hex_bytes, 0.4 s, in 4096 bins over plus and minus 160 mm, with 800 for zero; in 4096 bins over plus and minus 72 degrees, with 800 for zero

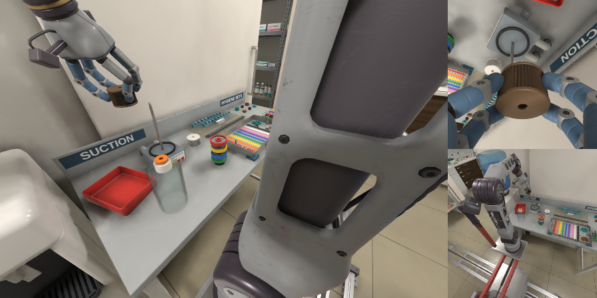R -250 90 377, 3 89 44, -100 -1 8, 38, tips 20 -26 145, 18 28 146, -18 28 145, -18 -27 145. Base. Camera 358, 0 57 82, 100 0 0

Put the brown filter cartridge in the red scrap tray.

BCA9627DE7C8833798D217FF7F380D8008008008008008008067FA80F800800800
